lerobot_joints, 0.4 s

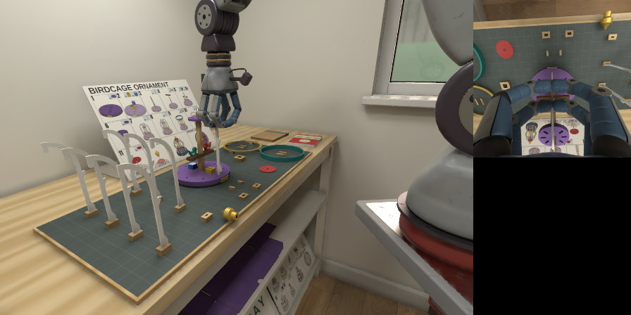R joints 44 22 111 0 47 -97, 648 -346 959, 0 0 -100, 61 79 0, 0, tips 18 -6 127, 18 5 127, -18 7 130, -18 -7 130. Torso joints 378. Base. Camera 641 311 1105, -4 -94 -33, -100 5 -2
{"j1.pos": 44.4, "j2.pos": 21.5, "j3.pos": 111.5, "j4.pos": 0.2, "j5.pos": 46.9, "j6.pos": -97.0, "grip.pos": 0, "thumb_x.pos": 18.2, "thumb_y.pos": -6.0, "thumb_z.pos": 126.8, "index_x.pos": 18.4, "index_y.pos": 5.0, "index_z.pos": 126.7, "middle_x.pos": -18.4, "middle_y.pos": 7.2, "middle_z.pos": 129.7, "ring_x.pos": -18.4, "ring_y.pos": -7.2, "ring_z.pos": 129.8, "t1.pos": 378.0, "forward.pos": 0.0, "left.pos": 0.0, "turn_left.pos": 0.0}

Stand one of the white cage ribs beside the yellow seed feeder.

{"j1.pos": 44.4, "j2.pos": 22.2, "j3.pos": 111.6, "j4.pos": 0.2, "j5.pos": 46.1, "j6.pos": -97.5, "grip.pos": 2, "thumb_x.pos": 18.2, "thumb_y.pos": -8.2, "thumb_z.pos": 127.4, "index_x.pos": 18.4, "index_y.pos": 5.2, "index_z.pos": 126.4, "middle_x.pos": -18.4, "middle_y.pos": 0.9, "middle_z.pos": 125.9, "ring_x.pos": -18.4, "ring_y.pos": -1.0, "ring_z.pos": 125.9, "t1.pos": 378.0, "forward.pos": 0.0, "left.pos": -0.1, "turn_left.pos": 0.0}
